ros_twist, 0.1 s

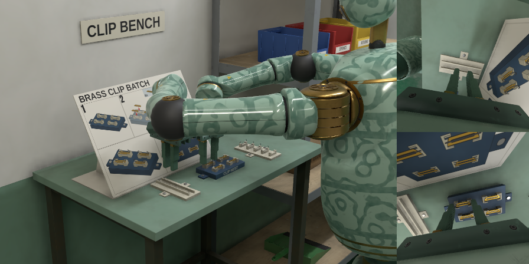R 552 71 44, 1 0 -100, 1 -100 0, 39. L 531 252 84, 1 0 -100, 100 1 1, 18. Base. Camera -453 1203 661, 64 -69 -33, -73 -68 0

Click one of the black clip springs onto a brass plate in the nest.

right_twist: {linear: {x: 0.000, y: 0.000, z: 0.000}, angular: {x: 0.00, y: 0.00, z: 0.00}}
right_gripper: {position: 0.030}
left_twist: {linear: {x: 0.000, y: 0.000, z: 0.000}, angular: {x: 0.00, y: 0.00, z: 0.00}}
left_gripper: {position: 0.018}
cmd_vel: {linear: {x: 0.000, y: 0.000}, angular: {z: 0.00}}
